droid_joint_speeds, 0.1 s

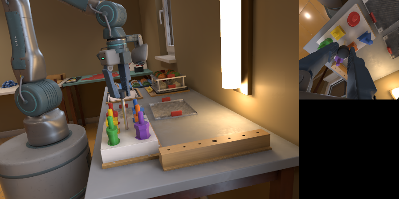R joints 34 -4 125 1 58 30, 326 -198 181, 2 0 -100, 90 43 2, 30. Torso joints 106. Base. Camera 197 -886 336, 28 92 -26, 94 -32 -11

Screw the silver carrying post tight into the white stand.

[0.04, 0.05, -0.05, -0.04, 0.00, 1.96, 1.00, 0.000, 0.000, 0.000, 0.00]
